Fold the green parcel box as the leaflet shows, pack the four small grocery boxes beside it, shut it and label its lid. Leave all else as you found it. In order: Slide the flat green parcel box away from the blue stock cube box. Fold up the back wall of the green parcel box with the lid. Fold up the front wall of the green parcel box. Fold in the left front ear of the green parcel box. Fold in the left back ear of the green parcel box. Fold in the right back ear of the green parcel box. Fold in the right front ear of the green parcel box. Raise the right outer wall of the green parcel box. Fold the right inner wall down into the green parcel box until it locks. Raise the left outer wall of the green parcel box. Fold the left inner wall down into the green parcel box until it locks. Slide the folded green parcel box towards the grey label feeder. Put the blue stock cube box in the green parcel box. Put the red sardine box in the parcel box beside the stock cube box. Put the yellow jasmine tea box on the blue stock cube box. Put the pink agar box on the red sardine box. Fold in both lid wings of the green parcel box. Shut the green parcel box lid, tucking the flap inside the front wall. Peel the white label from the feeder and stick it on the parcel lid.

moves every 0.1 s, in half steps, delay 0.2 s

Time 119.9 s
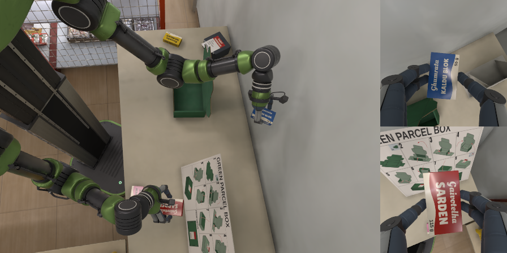C572 R502744261545588483490487401053t500464645i512535647m488534646e407735285 L588716343538591483460500408047t500532645i512468647m488468647e501712382

B466553577
B468551575
B470548570
B474543562
B478536552
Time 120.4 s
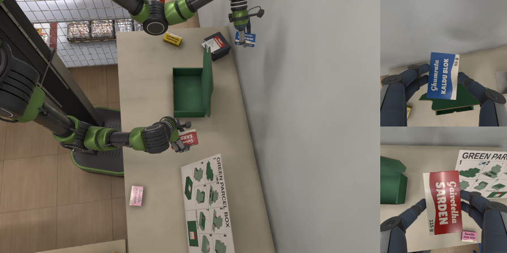C572 R515743325548588496517486402053t500464645i512535647m488534646e417735321 L575716427542591494486500401047t500532645i512468647m488468647e482712440

B484527539
B490517525
B496507511
hold
hold
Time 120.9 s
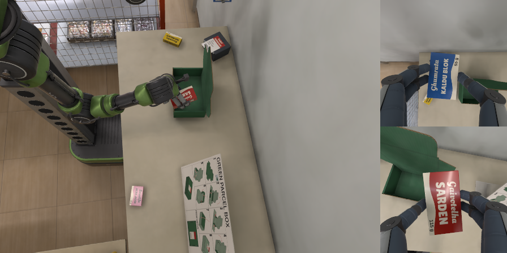C572 R514743365548588504533486407053t500464645i512535647m488534646e419735344 L556716476542591501503499400047t500532645i512468647m488468647e462712472

hold
hold
hold
hold
hold
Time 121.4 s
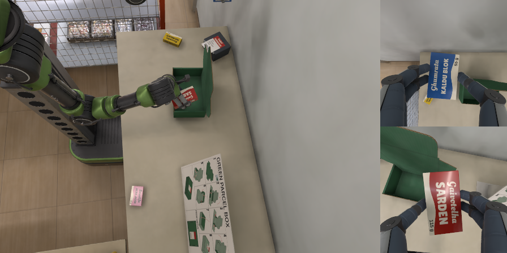C572 R515744364548588505533487407053t500464645i512535647m488534646e419735345 L557716475542591502503500400047t500532645i512468647m488468647e462712473

hold
hold
hold
hold
hold
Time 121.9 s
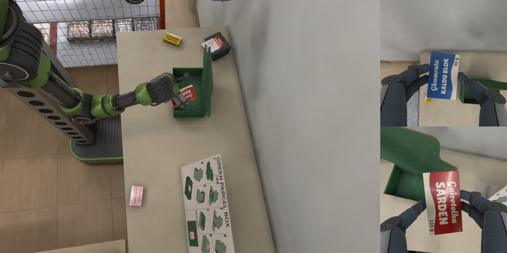C572 R515743365548588504533486407053t500464645i512535647m488534646e419735345 L556716476542591501503500400047t500532645i512468647m488468647e462712473

R502534485501508504500 L471526483
R508570466501516510500 L448554466500500503500
R513600451501522513500 L429578450
R515604447501524513500 L427578445500500503500
R515606447501524513500 L430580439
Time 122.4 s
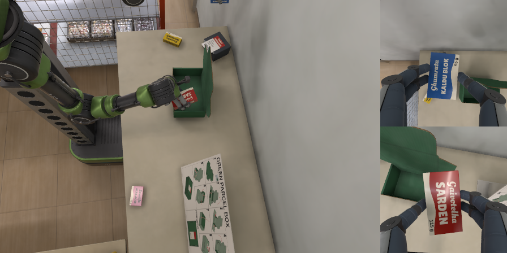C572 R516748363546589503530487405053t500464645i512535647m488534646e418735345 L553720474542591501503500400047t500532645i512468647m488468647e458715471

R516604449501524513500 L434582438497502503500
R514604450501524513500 L442584434
R517604450501524513500 L445584431497502503500
R514606450501524513500 L445584429499502501500
R514600453501522513500 L445584429499504501500
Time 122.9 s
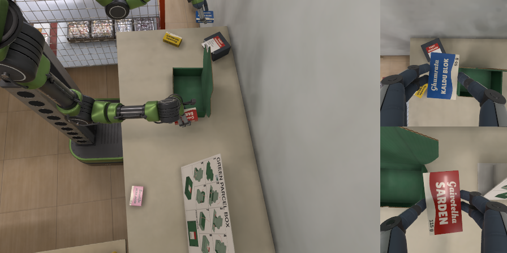C572 R519771351536593496514491401053t500464645i512535647m488534646e417735344 L539738461540592500503499400047t500532645i512468647m488468647e441727463

R508568466499516508500 L445584429
R504532483 L448582429499502501500
L453584426499502501500
R497498500500500500500 L462586424
L476586422
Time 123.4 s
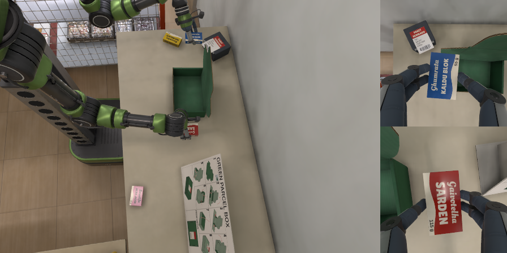C572 R522790343528596492501491400053t500464645i512535647m488534646e421735342 L528756446539592499501498400047t500532645i512468647m488468647e424733457

L489586419500500500500
L498586416501500501500
L499586415
L502586415501500501500
L501580419
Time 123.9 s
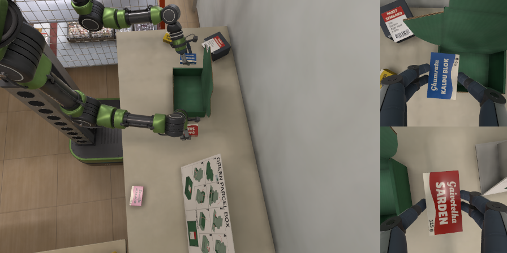C572 R522790343528596492501491400053t500464645i512535647m488534646e421735342 L523775429538592499500499400047t500532645i512468647m488468647e416735454

L499556445501500499500
L499526472
hold
hold
hold
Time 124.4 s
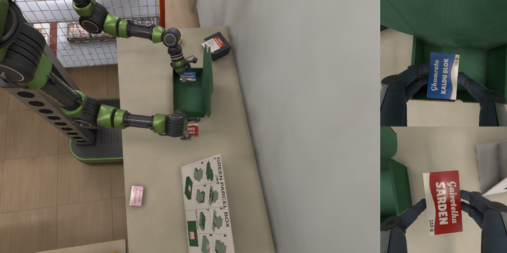C572 R522790343528596492501492400053t500464645i512535647m488534646e421735342 L524790414537593501501500400047t500532645i512468647m488468647e418734451

hold
hold
L497496503
hold
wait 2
L499530501500498500500
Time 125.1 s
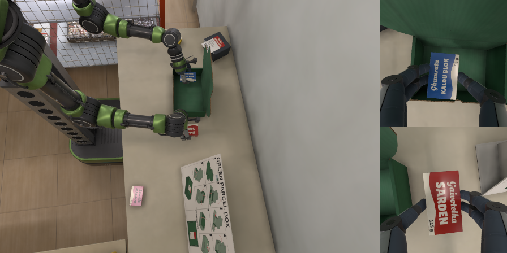C572 R522790343528596492501492400053t500464645i512535647m488534646e421735342 L524790415538593500501500400047t500532645i512468647m488468647e418734451

L500564500
L500590500500496500500
L501592499
L499580499
L499564499
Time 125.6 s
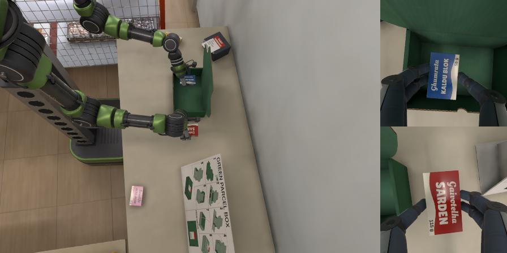C572 R522790343528596492501492400053t500464645i512535647m488534646e421735342 L524800415537593501502500400047t500532645i512468647m488468647e419734451

L497550500
L499542501
L499538501
L499534501t500494499i500506499m500505499
L497524500500498500500t500498500i500502500m500502500
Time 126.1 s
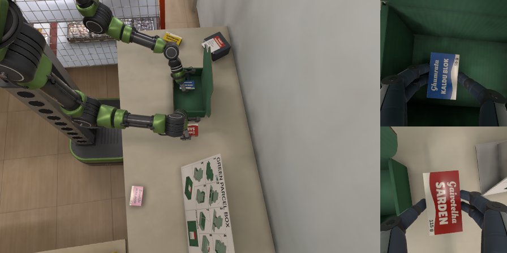C572 R522790343528596492501492400053t500464645i512535647m488534646e421735342 L524814414538593501503500400047t500532645i512468647m488468647e423733450

Lt500501500i500499500m500499500
Lt500502500i500498500m500498500
Lt500503500i500497500m500496500
Lt500504500i500496500m500496500
Lt500505500i500495500m500495500
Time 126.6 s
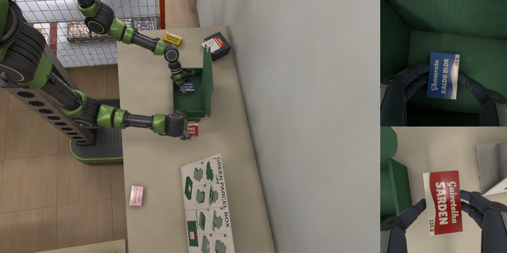C572 R522790343528596492501492400053t500464645i512535647m488534646e421735342 L524818414538593501503500400051t500534646i512466647m488466647e425733449

Lt500504500m500497500
hold
hold
R498498507 L499492501
R495492542500498500500 L499456501
R491486580499496501500 L499416501
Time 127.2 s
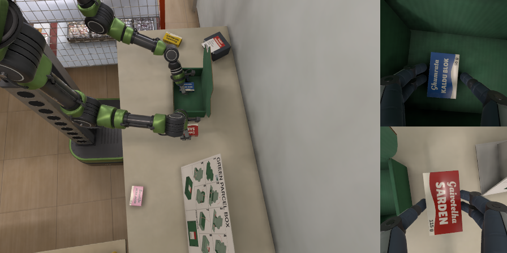C572 R522790343528596492501492400053t500464645i512535647m488534646e421735342 L524818414538593501503500400061t500539646i512461647m488462647e425733449

R490484613 L497384505
R494488623501498501500 L494378514500502500500t500504500i500497500m500496500
R499496626 L483394541503506500500
R507502625 L473418569504508499500t500504500i500497500
R511506624 L463448597509510498500t500504500i500496500m500496500
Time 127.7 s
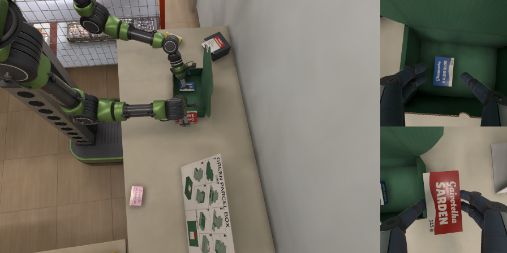C572 R521788361527596492503491400053t500464645i512535647m488534646e420735345 L524799415538593501503500400064t500541646i512460647m488460647e419734451

R512508623500500497500 L456468611509512498500t500504500i500496500m500496500
R512524610 L453478616510514499500t500505500i500494500m500494500
R510544593 L452482618510514499500i500496500m500496500
R508570560 L455488618510516499500t500505500i500494500m500494500
R505588530 L455496618510516496500t500504500m500496500
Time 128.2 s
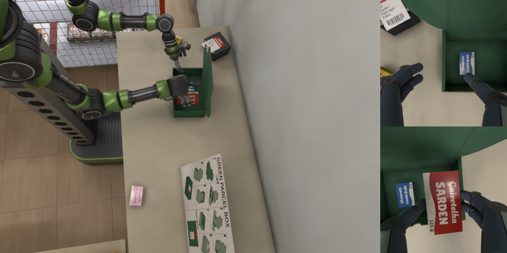C572 R524791387528596492503491400053t500464645i512535647m488534646e425734350 L516789437539592503494505400077t500548646i512454647m488454647e409736455

R504592507 L456508616510518496500t500504500i500495500m500496500
R503584500 L456518616509520498500t500503500i500497500
R501566499 L456524616509522498500
R499552499 L456528616507522496500
R497544500 L453532616506522495500
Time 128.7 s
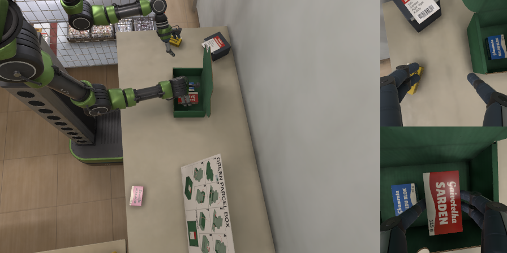C572 R525809393528596492503491400053t500464645i512535647m488534646e430732353 L507790462542591503481512403088t500553646i512448647m488448647e403736455

R497538500t500507499i500495500m500495500 L452534615503520495500
R499526499t500502500i500498500m500498500 L451534613503518495500
Rt500499500i500501500m500501500 L453532603502516493500
R499502499t500498500i500502500m500502500 L466524573
Rt500497500i500503500m500503500 L479512537501506499500
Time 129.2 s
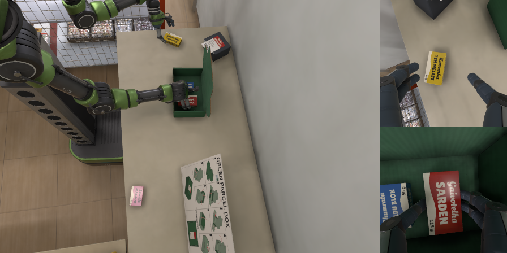C572 R525818393528596492503491400055t500463646i512535647m488535647e434731354 L497797487546589498467515407088t500554646i512448647m488448647e404736457

Rt500496500i500504500m500504500 L494502511
Rt500495500i500505500m500505500
Rt500497500
hold
hold
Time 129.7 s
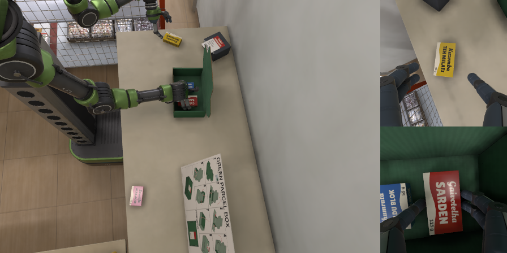C572 R525818393528596492503491400065t500458646i512540647m488540647e434731354 L494799494547588497463516408088t500554646i512448647m488448647e406736459

Rm500501500
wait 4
L499498496
hold
hold
hold
R499456499 L521530497495500512500t500497500i500503500m500502500
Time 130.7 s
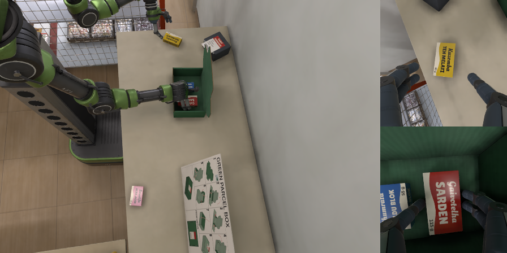C572 R525818393528596492503491400067t500458646i512542647m488541647e434731354 L494799493547588497463516408088t500554646i512448647m488448647e406736459

R499412499 L543560497491500524500i500502500
R497378497500498500500 L554576495488500529500i500502500m500502500
R495374488497496500500t500496500i500503500m500503500 L549574494491500526500t500495500i500504500m500504500
R482390462490488498500 L537568494493502522500m500504500
R467408433485480495500t500496500i500504500m500504500 L526560493495502518500t500495500i500504500m500504500
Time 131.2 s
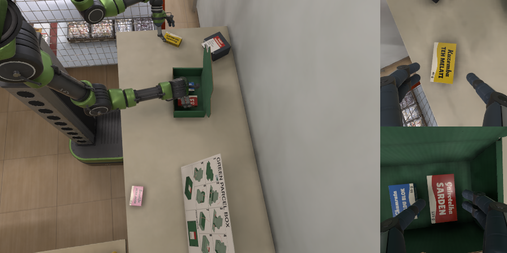C572 R525807393528596493503492400067t500458646i512542647m488542647e430732353 L499807493537593494462509408084t500551646i512449647m488450647e416734465

R453434405478472493500t500496500i500504500m500505500 L513540494t500495500i500504500m500505500
R449452391475468490500t500496500i500504500 L504518496t500495500i500505500m500505500
R448464383472466490500t500495500i500505500m500505500 Lt500495500m500505500
R448468383472466490500i500504500m500504500 L499498499500500500500t500495500i500505500m500505500
R448468383471466491500t500497500i500504500m500504500 Lt500495500i500505500m500505500
